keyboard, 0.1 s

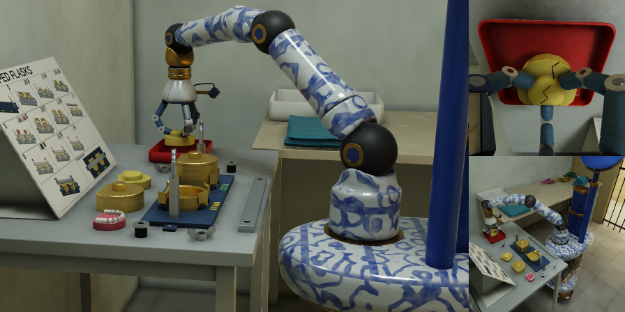R -135 363 1707, 1 100 0, -59 0 -81, 37, tips 0 -26 132, 22 13 132, -24 14 132. Base. Camera 420, 0 24 97, 100 -2 0

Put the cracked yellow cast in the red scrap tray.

> f7 x15
